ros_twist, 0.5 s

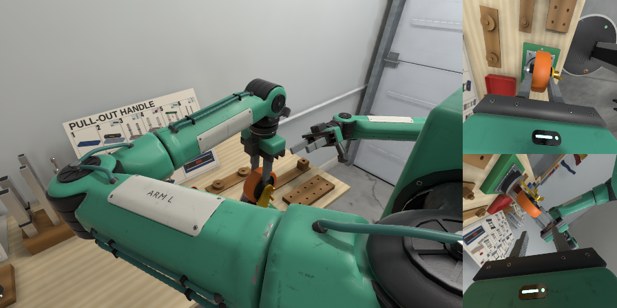R 454 -142 175, 3 100 0, -85 2 53, 50. L 462 18 168, 0 0 -100, -100 4 0, 32. Base. Camera 103 403 598, 64 -51 -58, -64 -77 -2

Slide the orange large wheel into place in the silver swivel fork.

right_twist: {linear: {x: 0.000, y: 0.000, z: 0.000}, angular: {x: 0.00, y: 0.00, z: 0.00}}
right_gripper: {position: 0.051}
left_twist: {linear: {x: -0.001, y: 0.000, z: 0.000}, angular: {x: -0.01, y: -0.01, z: -0.01}}
left_gripper: {position: 0.054}
cmd_vel: {linear: {x: 0.000, y: 0.000}, angular: {z: 0.000}}
